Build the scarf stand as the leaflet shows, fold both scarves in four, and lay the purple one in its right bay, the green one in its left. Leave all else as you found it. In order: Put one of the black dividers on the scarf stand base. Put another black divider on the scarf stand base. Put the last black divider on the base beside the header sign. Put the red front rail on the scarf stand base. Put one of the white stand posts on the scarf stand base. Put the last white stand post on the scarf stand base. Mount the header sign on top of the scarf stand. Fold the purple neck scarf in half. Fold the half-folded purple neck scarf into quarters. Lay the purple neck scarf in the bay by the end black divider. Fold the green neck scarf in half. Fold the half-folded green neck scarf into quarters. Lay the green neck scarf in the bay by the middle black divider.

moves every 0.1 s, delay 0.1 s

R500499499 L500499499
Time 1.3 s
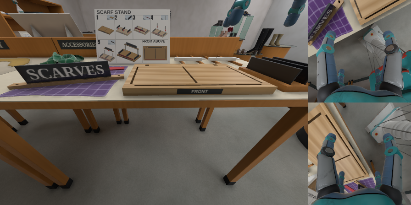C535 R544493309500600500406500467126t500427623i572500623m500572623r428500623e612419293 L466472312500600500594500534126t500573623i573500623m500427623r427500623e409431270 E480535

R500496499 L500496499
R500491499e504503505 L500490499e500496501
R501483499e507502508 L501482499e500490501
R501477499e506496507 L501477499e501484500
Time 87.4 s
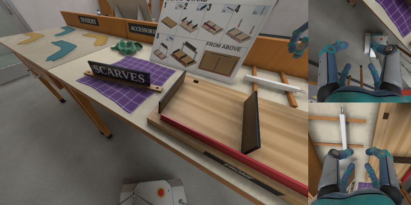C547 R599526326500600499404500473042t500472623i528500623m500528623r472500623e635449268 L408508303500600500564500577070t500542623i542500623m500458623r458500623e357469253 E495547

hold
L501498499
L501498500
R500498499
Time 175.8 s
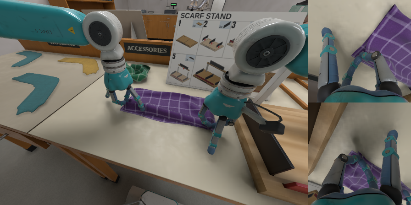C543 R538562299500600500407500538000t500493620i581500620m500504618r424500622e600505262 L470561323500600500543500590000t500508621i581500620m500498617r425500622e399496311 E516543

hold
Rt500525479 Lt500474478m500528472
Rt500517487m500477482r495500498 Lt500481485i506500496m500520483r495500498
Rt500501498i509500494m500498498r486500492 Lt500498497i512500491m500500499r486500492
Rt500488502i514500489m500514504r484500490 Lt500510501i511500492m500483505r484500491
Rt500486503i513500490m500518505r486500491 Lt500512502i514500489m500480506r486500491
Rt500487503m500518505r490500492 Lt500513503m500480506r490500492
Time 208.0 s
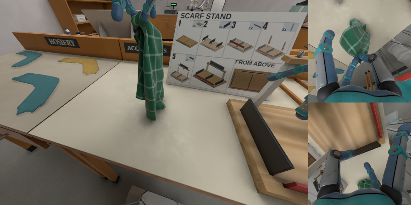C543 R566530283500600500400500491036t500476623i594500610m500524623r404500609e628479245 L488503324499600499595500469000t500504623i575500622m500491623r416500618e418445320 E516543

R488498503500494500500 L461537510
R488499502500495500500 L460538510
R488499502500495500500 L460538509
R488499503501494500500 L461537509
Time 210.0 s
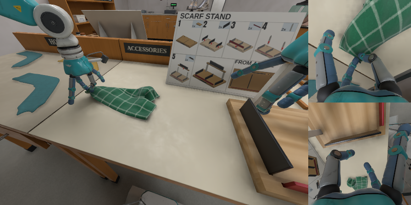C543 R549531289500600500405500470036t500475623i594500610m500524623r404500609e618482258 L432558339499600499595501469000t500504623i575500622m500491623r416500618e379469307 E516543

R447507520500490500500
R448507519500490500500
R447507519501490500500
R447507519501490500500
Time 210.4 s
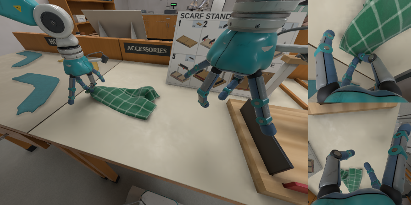C543 R526535297500600499410500456036t500475623i594500610m500524623r404500609e597485273 L433558339499600499595501469000t500504623i575500622m500491623r416500618e379469306 E516543

R448507519501490500500
R449507519500489500500
R449507519500490500500
R455510516501491500500
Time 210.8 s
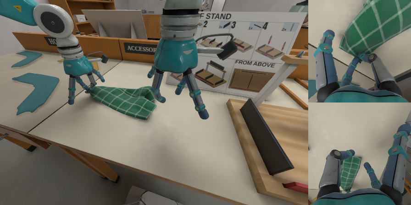C543 R504539306501600499418500443036t500475623i594500610m500524623r404500609e574486281 L433558339499600499595501469000t500504623i575500622m500491623r416500618e380469306 E516543

R464514513501492501500
R479522508
R491527503
R498522500501500500500
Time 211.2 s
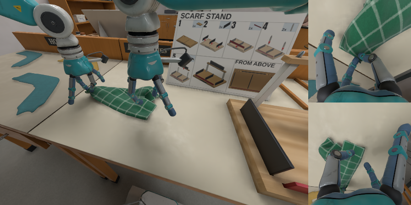C543 R491547311500600499423500436036t500475623i594500610m500524623r404500609e557487281 L433558339499600499595501469000t500504623i575500622m500491623r416500618e380469306 E516543

R500512499
R500505499
hold
hold
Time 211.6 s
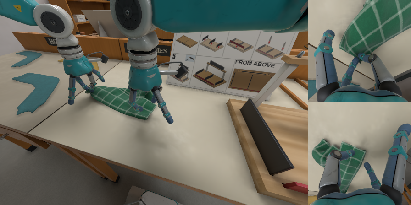C543 R490552311500600500423500436036t500475623i594500610m500524623r404500609e555491280 L433558339499600499595501469000t500504623i575500622m500491623r416500618e380469306 E516543

hold
hold
L499501499
L499503500
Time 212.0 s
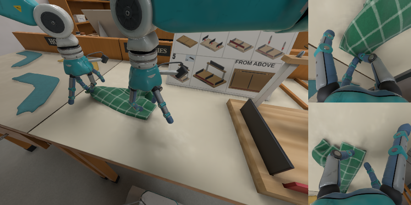C543 R491552311500600500423500436036t500475623i594500610m500524623r404500609e555491280 L433558339499600499595501469000t500504623i575500622m500491623r416500618e380469306 E516543

L498505500
L498504499
L499502499
hold
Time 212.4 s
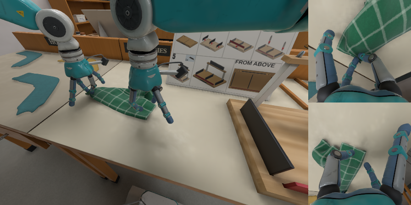C543 R491552311500600500423500436036t500475623i594500610m500524623r404500609e556491280 L432560339499600499595501469000t500504623i575500622m500491623r416500618e380470306 E516543

hold
hold
Lt500472476i502500499m500538464r499500499
Lt500488489i508500496m500522483r496500497
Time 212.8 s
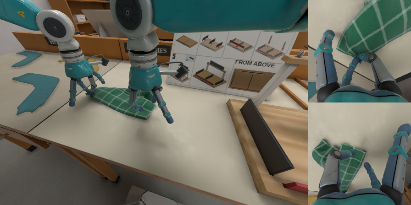C543 R491552311500600500423500436036t500475623i594500610m500524623r404500609e556491280 L432561339499600499595501469000t500504623i575500622m500491623r416500618e380470306 E516543

Lt500508498i516500491m500498497r490500492
Lt500516500m500488500
Lt500517502i511500493m500484502r492500493
Li508500494
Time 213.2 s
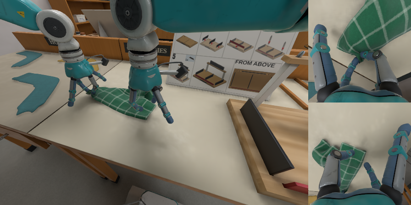C543 R491552311500600500423500436036t500475623i594500610m500524623r404500609e555491280 L432561339499600499595501469014t500515622i589500614m500487621r411500614e380470306 E516543

Lt500504501m500494502
Li503500497m500499501
Lt500499500m500501500
hold
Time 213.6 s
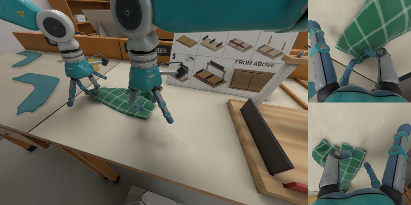C543 R491552311500600500423500436036t500475623i594500610m500524623r404500609e555491280 L432561339499600499595501469031t500522624i596500609m500478624r410500614e380470306 E516543

Li503500497
Li503500497
hold
R502498505500491501500t500502499i502500498m500496499 L500490499
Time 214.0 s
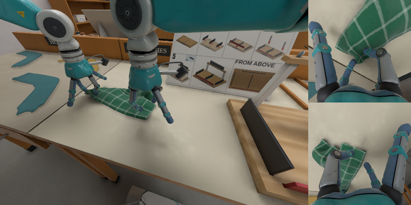C543 R491552311500600500423500436036t500475623i594500610m500524623r404500609e555491280 L432561339499600499595501469029t500521624i594500611m500479623r410500614e380470306 E516543

R506495514501474502500t500512495i500500499m500483493r503500502 L500475499t500499500
R509496519502466503500t500503499i502500498m500496498r499500500 L500470507501498499500
R509502518502469503500t500511495i501500499m500484492r502500502 L502479521501495499500
R506507512501478502500t500497503i504500497m500506504r498500499 L502493525500495499500
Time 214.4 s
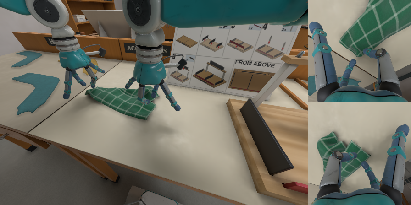C543 R493552317496600502451500413020t500482620i593500612m500515620r405500609e557489281 L432552342500600500596500471028t500521623i593500611m500479623r410500614e378466306 E516543

R502509505500490501500t500502500i503500498m500496500r501500501 L502508517500497500500
R500506500500497500500t500494504i503500497m500509505r499500499 L501512507
Ri502500498
R500499499
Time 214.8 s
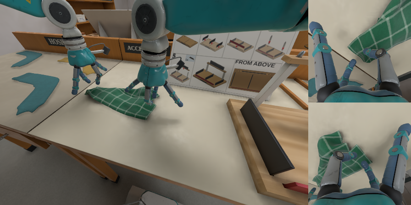C543 R494555319495600501465499406021t500482622i594500610m500516621r405500609e557490280 L433554348500600500597500475028t500520623i593500611m500479623r410500614e382468308 E516543

Ri503500497
hold
Ri503500497
Ri502500498
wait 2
R500505500501502500500i502500498 L502505502500501500500
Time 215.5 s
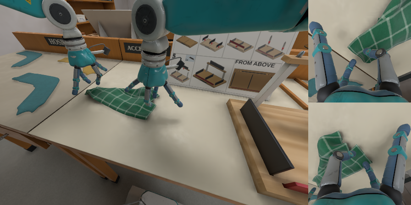C543 R494555319495600501465500406028t500479623i594500611m500520623r404500609e557490280 L433554348500600500597500475028t500520623i593500611m500479623r410500614e382468308 E516543

R499516500501504500500 L505515508500502499500
R499522500500504500500 L506521510500502500500
R500520500500503500500i502500498 L505520508500502500500
R499513499 L503515503
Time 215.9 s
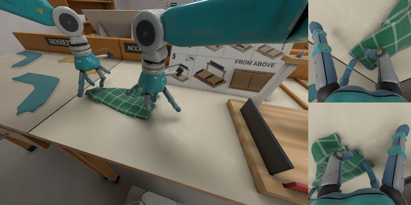C543 R494561320495600502461500408028t500479623i593500612m500520623r404500609e556493279 L434560351500600500596500473028t500520623i593500611m500479623r410500614e385472310 E516543

R500506499i502500498 L501508500
R500504499i502500498 L500504500
R500503499i502500498m500502501 Lt500501500
Ri502500498m500503502
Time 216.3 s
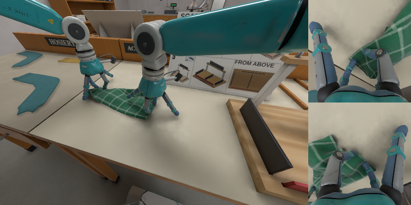C543 R494564320495600503459500409026t500480623i591500613m500519622r404500609e554495279 L436564352500600500596500472026t500519623i593500611m500480622r410500614e387476311 E516543

R500502500
Rm500504502 L499502499t500503501
Ri504500497
Rt500505500i507500494m500498501 Lt500497501i503500497m500503501r493500494
Rm500497501
R501501499t500505500 Lt500496501m500503501r494500495
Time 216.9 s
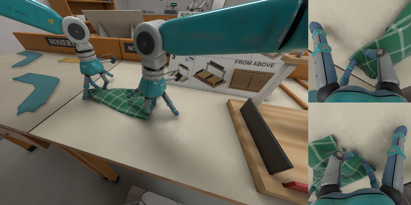C543 R494564320495600502459500409025t500481623i592500612m500519622r404500609e554495279 L435564352500600500596500472025t500519623i593500611m500481622r409500613e387475311 E516543

Rt500504500m500497501 Lt500496500m500504500
R501502500t500504500i502500498m500497501 Lt500496500m500504500
Rt500504500m500497501 Lt500496500
Rt500504500m500497501 Lt500496501m500503501
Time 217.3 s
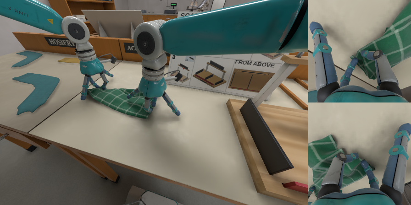C543 R494564320495600502459500409012t500487623i595500610m500513622r404500609e555495279 L436564352501600500596499472013t500513623i593500611m500486622r404500609e387475311 E516543

Rt500504501m500497501 Lt500497501m500503501
Rt500503501m500497501 Lt500497501m500503501
Rt500503501m500497501 L498503499t500496501m500504501
Rt500504500m500497501 Lt500496500m500504500
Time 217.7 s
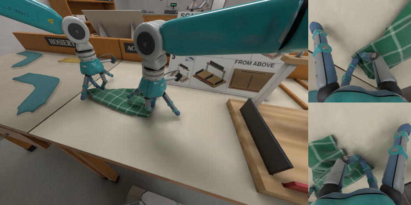C543 R494564320495600502459500409003t500493623i594500610m500508622r404500609e555495279 L436564352501600500596499472005t500508623i593500611m500490623r404500609e387475311 E516543

Rt500505500m500496501 Lt500496500m500504500
Rt500506497m500492496 L499503499t500494497i503500497m500508496
Rt500519487i499500500m500474481r504500503 Lt500482487i501500499m500526481r502500502
R500503500t500530474i497500502m500462462r505500504 L498503499t500472475i498500501m500538463r505500504
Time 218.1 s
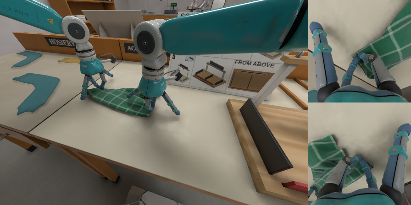C543 R494564320495600503459500409000t500494624i594500610m500507624r404500609e555495279 L436564352501600500596500472000t500505624i593500611m500492624r404500609e387475311 E516543

R500502500t500533470i495500504m500459455r505500504 L498502499t500469471i496500503m500540456r507500506
Rt500532471i496500503m500460456r505500504 Lt500469472i496500503m500540457
R501501499i497500502r505500504 Li497500502m500540458r505500504
Ri498500501r506500504 Lt500470473r505500504
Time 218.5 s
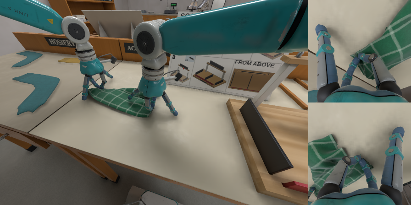C543 R494564320495600502459500409000t500496623i587500616m500506622r409500613e555495279 L436564352500600500596500472000t500504622i587500616m500493622r409500613e387475311 E516543

Rt500529473m500461457r506500504
Rt500528474i501500499m500460456r506500504 Lt500472474i501500499r503500502
Rr506500503 Lt500474475
Ri503500498r506500503
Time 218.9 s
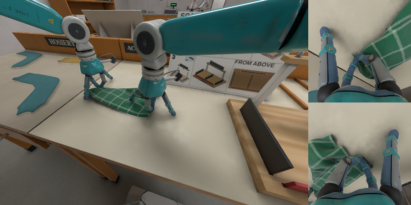C543 R494564320495600502459500409000t500499621i582500620m500506623r416500617e555495279 L435564352501600500596500471000t500501621i582500619m500493623r414500617e387475311 E516543

Rr506500503 Lr502500501
Rr505500502
Lr502500501
R501500500r502500501 L500501498r503500502
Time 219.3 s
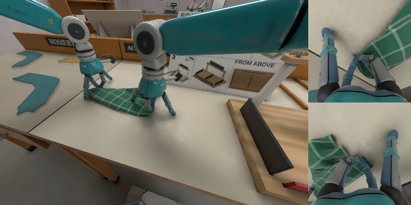C543 R494564319495600502459500409000t500499621i582500620m500506623r423500621e555495279 L435564352500600500596500472000t500501621i581500620m500493623r417500618e387475311 E516543

R501491500 L500491498r503500502
R501478501 L500478499
R507464505500499499500 L505464502500499500500r501500500
R516457508500498499500 L513457504500497500500r499500499
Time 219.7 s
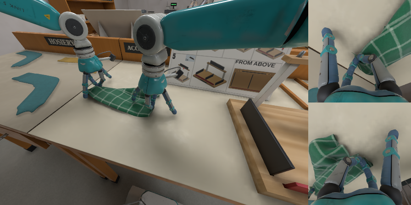C543 R494560320495600502459500409000t500499622i582500620m500506623r424500622e556493279 L435560352500600500596500472000t500501621i581500620m500493623r419500620e386473310 E516543

R522453512500497499500 L518453506500496500500r500500499
R525452514499496499500 L520452507500496500500r502500501
R525452514499495499500 L520451507500496500500r503500502
R525451514499495499500 L521450506500496500500r504500502
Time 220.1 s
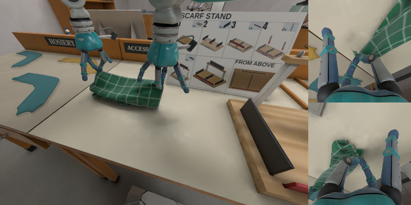C543 R502541325496600502463501407000t500499622i582500619m500506623r424500622e564483282 L442541355500600500597500477000t500501621i581500620m500493623r420500620e388465312 E516543

R526451515500496499500 L521451506499496500500r502500501
R526452515499496499500 L521452508499495501500
R527453515499496499500 L522453508500495501500r501500500
R528452515500496499500 L523453507500496500500e522479507
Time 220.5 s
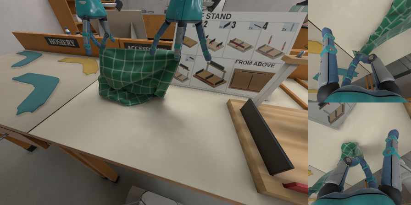C543 R514521331498600501470500405000t500499621i582500619m500507624r425500622e570471284 L451520358500600499599500483000t500501621i581500620m500493623r423500622e394457315 E516543

R530454516500496499500 L523454507500496500500
R531455517499496498500 L524455508500496500500
R531456518499496498500 L526456508500496500500t500474476
R530457517500496499500 L525457508500495500500
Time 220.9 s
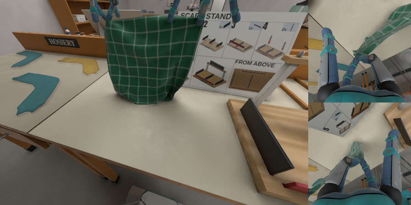C543 R525503338499600501475500403000t500500621i582500619m500507624r425500622e573460284 L460503361500600499599500488000t500501621i581500620m500493623r424500622e404448318 E516543

R524466513500497499500 L519466506
R515478508500498499500 L512478503500498500500
R506489503 L504489501
L501496500
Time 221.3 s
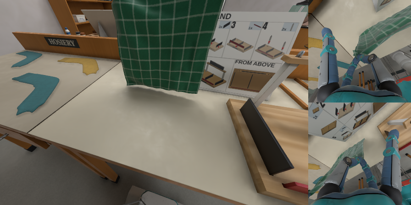C543 R536488345500600500480500402000t500500621i582500619m500507624r424500622e571451283 L470488364500600499600499494000t500501621i581500620m500493623r424500622e414443319 E516543

L500499499m500539457
Lm500540456
hold
hold
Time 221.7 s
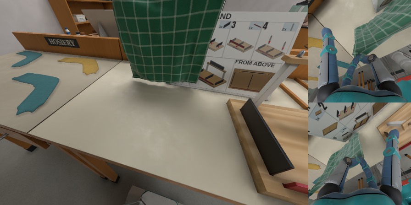C543 R537486345501600500481500402000t500500621i583500619m500507624r424500622e571450283 L470486364500600499600500494000t500500620i581500620m500493623r424500622e415443319 E516543

hold
hold
hold
hold
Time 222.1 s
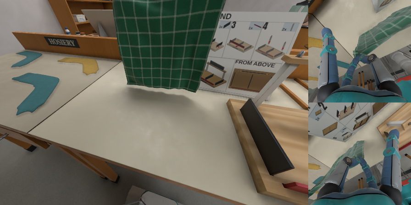C543 R537487345501600500481500402000t500500621i583500619m500507624r424500622e571450283 L470486364500600499600499494000t500500620i581500620m500493623r424500622e415443319 E516543

hold
R500498499
hold
hold
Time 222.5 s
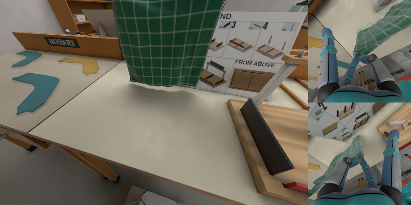C543 R537487345501600500481500402000t500500621i583500619m500507624r424500622e571450283 L470486364500600499600499494000t500500620i581500620m500493623r424500622e415443319 E516543

hold
hold
hold
hold
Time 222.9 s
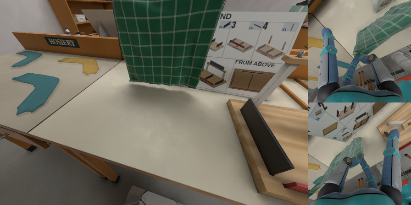C543 R537486345501600500481500402000t500500621i583500619m500507624r424500622e571450283 L470486364500600499600499494000t500500620i581500620m500493623r424500622e415443319 E516543

hold
hold
hold
hold
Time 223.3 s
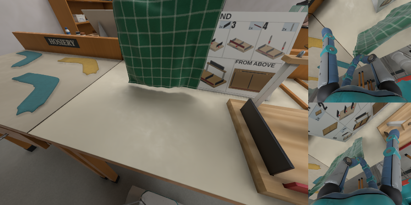C543 R537486345501600500481500402000t500500621i583500619m500507624r424500622e571450283 L470486364500600499600499494000t500500620i581500620m500493623r424500622e415443319 E516543

hold
Rt500526475m500458454
hold
hold
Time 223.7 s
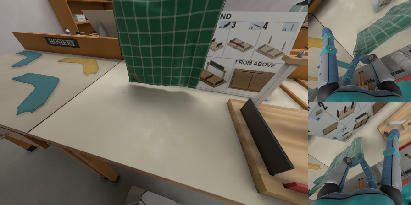C543 R537486345501600500481500402000t500500621i583500619m500507624r424500622e571450283 L470486364500600499600499494000t500500620i581500620m500493623r424500622e415443319 E516543

hold
hold
hold
hold
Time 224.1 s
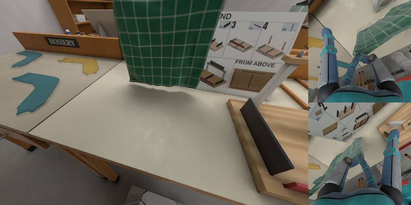C543 R538486345501600500481500402000t500500621i583500619m500507624r424500622e571450283 L470486364500600499600499494000t500500620i581500620m500493623r424500622e415443319 E516543

hold
hold
hold
hold
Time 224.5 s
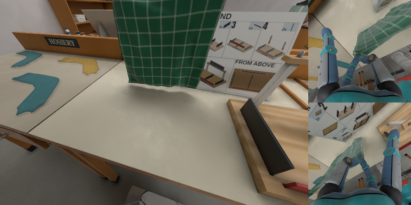C543 R537486345501600500481500402000t500500621i583500619m500507624r424500622e571450283 L470486364500600499600499494000t500500620i581500620m500493623r424500622e415443319 E516543

hold
hold
hold
R499501497 L499501497
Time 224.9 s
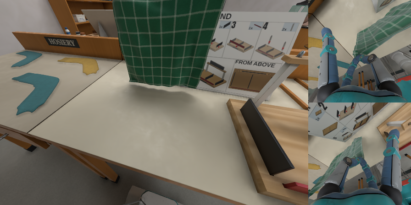C543 R537486345501600500481500402000t500500621i583500619m500507624r424500622e571450283 L470486364500600499600499494000t500500620i581500620m500493623r424500622e415443319 E516543

R496516485e520510498 L496514486
R492531472 L493528474
R491537463 L491535465
R489536460 L490535461
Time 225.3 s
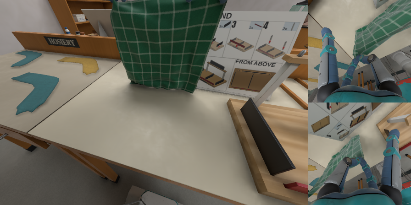C543 R535495337501600500481500402000t500500621i583500619m500507624r424500622e578454282 L468494357500600499600500494000t500499620i581500620m500492624r424500622e409445318 E516543

R489535461 L489535461
R489535462 L489534462
R490535461 L489534461e480508493
R490535461 L490534461
